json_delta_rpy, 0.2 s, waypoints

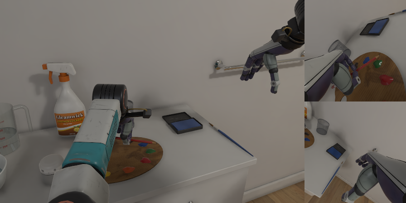R 566 -117 223, 0 0 -100, 100 0 0, 93, tips 15 -10 122, 21 103 119, 4 105 123, -13 105 119, -28 101 98. L 680 258 41, 0 -1 -100, -92 40 0, 0, tips 18 -39 104, 20 -54 103, 7 -32 73, -8 -29 66, -17 -31 58. Camera 98 396 435, 86 -33 -40, -36 -93 -1

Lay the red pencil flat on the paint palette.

{"right": {"position": {"x": 0.3, "y": -0.3, "z": -0.1}}, "left": {"position": {"x": 12.0, "y": 25.7, "z": -9.9}, "rotation": {"roll": 0.4, "pitch": 0.1, "yaw": 10.0}, "thumb": {"thumb_x": 1.0, "thumb_y": -5.0, "thumb_z": -3.0}, "index": {"index_x": 0.9, "index_y": 2.9, "index_z": -1.9}, "middle": {"middle_x": -0.1, "middle_y": 0.1, "middle_z": -0.2}, "ring": {"ring_x": -0.1, "ring_y": 0.0, "ring_z": -1.0}, "little": {"little_x": 0.5, "little_y": 0.0, "little_z": 0.5}}}
